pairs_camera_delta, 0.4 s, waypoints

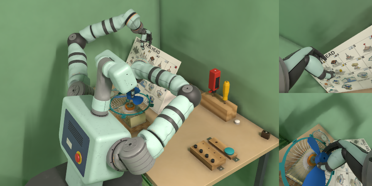R -45 4 1551, 5 85 52, -46 -44 77, 32, tips 13 17 104, 19 61 105, 5 63 105. L 37 -246 1678, 5 84 53, -61 45 -65, 28, tips 13 -11 104, 12 -68 105, 5 -37 62. Base. Camera 1006, -5 -84 -54

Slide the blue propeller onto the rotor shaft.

R: position x=-8 y=+3 z=+21 rotation rx=+0.9 ry=+2.5 rz=+2.0 grip=-14 thumb thumb_x=+1 thumb_y=+9 thumb_z=-2 index index_x=+0 index_y=-3 index_z=+0 middle middle_x=+0 middle_y=-6 middle_z=-2 | L: position x=+2 y=+0 z=-1 rotation rx=+0.2 ry=-0.1 rz=+0.1 grip=+1 thumb thumb_x=-1 thumb_y=+0 thumb_z=+0 index index_x=+0 index_y=+0 index_z=+0 middle middle_x=+0 middle_y=+0 middle_z=+0 | base forward=+0 left=+0 turn_left=+0.0
